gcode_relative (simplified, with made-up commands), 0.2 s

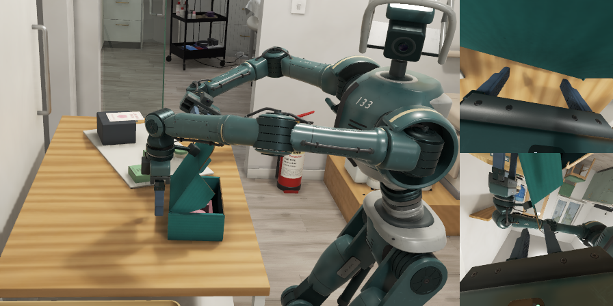R 484 -136 1080, -1 100 -3, -88 -3 -48, 29. L 595 27 930, 0 -1 -100, -1 100 -1, 100. Base. Camera 605 1312 1639, -13 -91 -40, -99 10 8

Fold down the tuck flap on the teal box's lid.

T1 G91 G1 X0.7 Y1.4 Z1.0 A1.3 B0.7 C-1.3 S28.5
